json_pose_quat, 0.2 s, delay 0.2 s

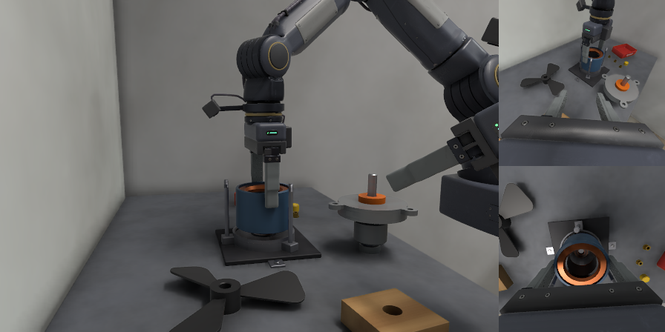R 509 -281 93, -1 -1 -100, -24 -97 1, 96. L 443 -36 158, 35 -77 -53, -91 -41 0, 56. Base. Camera 790 266 235, -42 -90 -15, -91 42 -1
{"right": {"position": [0.509, -0.281, 0.093], "rotation": [0.004, 0.993, -0.122, -0.002], "gripper": 0.096}, "left": {"position": [0.443, -0.036, 0.158], "rotation": [0.262, 0.735, -0.475, 0.407], "gripper": 0.056}, "base": [0.000, 0.000, 0.000]}

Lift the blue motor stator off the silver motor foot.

{"right": {"position": [0.510, -0.281, 0.117], "rotation": [0.001, 0.993, -0.122, -0.001], "gripper": 0.086}, "left": {"position": [0.443, -0.036, 0.157]}}
